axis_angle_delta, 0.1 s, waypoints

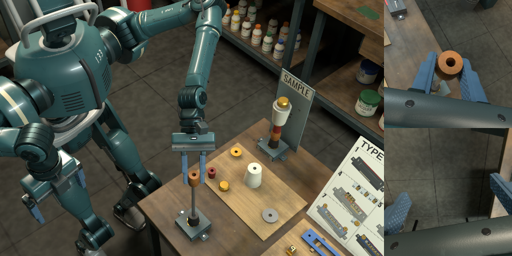R 375 -301 327, 0 0 -100, 0 100 0, 110. L 543 -25 253, 49 -57 -66, -75 -66 2, 32. Base. Camera 930 -503 1168, -41 50 -76, 77 63 0

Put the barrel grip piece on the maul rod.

right position: 0.0 0.0 0.0
left position: 0.0 0.0 0.0; rotation: -0.47 -0.70 0.54 0.8; gripper: 0.0
base: -0.1 0.1 0.0
